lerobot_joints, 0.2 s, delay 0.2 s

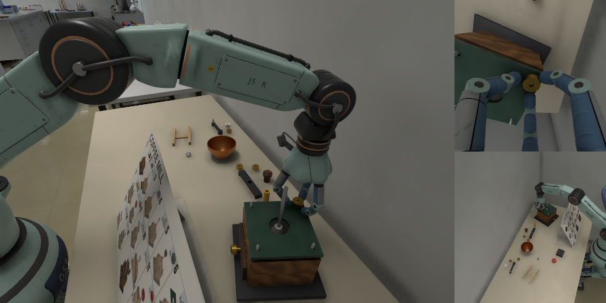R joints 16 43 55 3 72 10, 601 -176 904, 0 0 -100, 89 -46 0, 31, tips 0 -23 146, 21 12 147, -20 12 147. Torso joints 186. Base. Camera 316 -458 1303, 30 76 -57, 93 -37 -1
{"j1.pos": 16.3, "j2.pos": 42.9, "j3.pos": 54.6, "j4.pos": 3.2, "j5.pos": 72.2, "j6.pos": 10.4, "grip.pos": 22, "thumb_x.pos": 0.0, "thumb_y.pos": -23.5, "thumb_z.pos": 146.3, "index_x.pos": 20.8, "index_y.pos": 12.0, "index_z.pos": 146.8, "middle_x.pos": -20.4, "middle_y.pos": 11.7, "middle_z.pos": 146.6, "t1.pos": 185.5, "forward.pos": 0.0, "left.pos": 0.0, "turn_left.pos": 0.0}

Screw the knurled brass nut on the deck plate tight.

{"j1.pos": 16.4, "j2.pos": 43.3, "j3.pos": 53.9, "j4.pos": 3.2, "j5.pos": 72.6, "j6.pos": -41.4, "grip.pos": 22, "thumb_x.pos": 0.0, "thumb_y.pos": -23.6, "thumb_z.pos": 146.3, "index_x.pos": 21.1, "index_y.pos": 11.6, "index_z.pos": 146.8, "middle_x.pos": -20.7, "middle_y.pos": 11.5, "middle_z.pos": 146.6, "t1.pos": 185.5, "forward.pos": 0.1, "left.pos": 0.0, "turn_left.pos": 0.0}
